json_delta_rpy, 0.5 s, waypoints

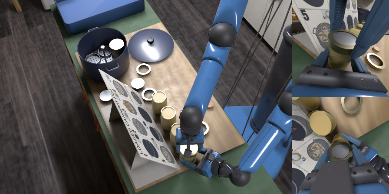R 576 151 111, 0 0 -100, -88 48 0, 70. L 575 151 50, 40 -86 -33, -91 -42 0, 67. Base. Camera 934 607 1288, -23 -52 -82, -87 49 -6

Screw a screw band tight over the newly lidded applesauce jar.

{"right": {"position": {"x": 0.9, "y": -0.9, "z": -1.4}, "rotation": {"roll": -0.1, "pitch": 0.1, "yaw": 1.5}, "grip": 0.91}, "left": {"position": {"x": 0.3, "y": 0.0, "z": -0.3}, "rotation": {"roll": -0.1, "pitch": -0.2, "yaw": 0.1}, "grip": 0.61}, "base": {"forward": 0.2, "left": 0.0, "turn_left": 0.0}}
